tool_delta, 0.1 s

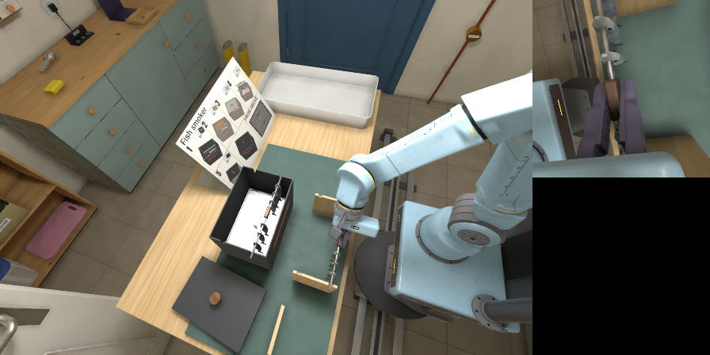R 132 644 174, -19 82 -54, -94 0 34, 9. Camera 785, -8 86 51, 100 9 0

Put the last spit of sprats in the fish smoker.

R512502484500500500491
